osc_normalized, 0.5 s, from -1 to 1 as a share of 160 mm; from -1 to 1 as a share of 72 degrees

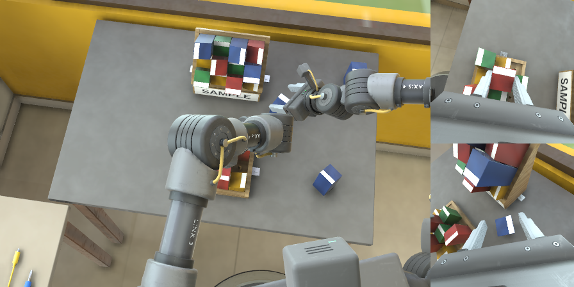R 618 -159 139, 53 37 -76, 58 -82 0, 70. L 526 74 104, 20 51 -84, 93 -37 -1, 43. Base. Camera 60 156 1366, 36 -8 -93, -23 -97 0

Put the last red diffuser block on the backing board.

[0.000, 0.000, 0.000, 0.000, 0.000, 0.000, -0.28, -0.004, 0.000, -0.080, 0.000, 0.000, 0.000, 0.52, 0.000, 0.000, 0.000]
